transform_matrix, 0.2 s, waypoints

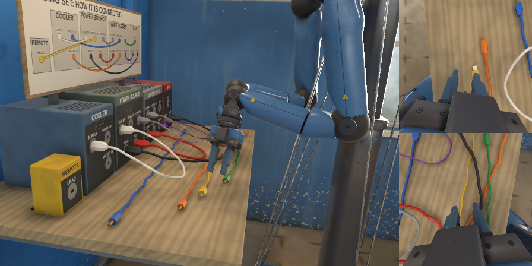R 347 -182 86, 18 -46 -87, -93 -36 0, 30. L 324 254 87, 15 48 -87, 95 -30 0, 30. Base. Camera 233 1119 427, 16 -95 -26, -98 -18 5
right matrix: 0.310 -0.934 0.177 0.347 -0.810 -0.357 -0.465 -0.182 0.497 0.000 -0.868 0.086; gripper: 0.030
left matrix: 0.263 0.953 0.151 0.324 0.825 -0.303 0.477 0.254 0.500 -0.001 -0.866 0.087; gripper: 0.030
base: 0.000 0.000 0.000

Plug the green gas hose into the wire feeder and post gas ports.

right matrix: 0.224 -0.966 0.127 0.324 -0.834 -0.258 -0.488 -0.207 0.505 0.003 -0.863 0.077
left matrix: 0.176 0.979 0.100 0.299 0.848 -0.202 0.490 0.248 0.500 -0.001 -0.866 0.077
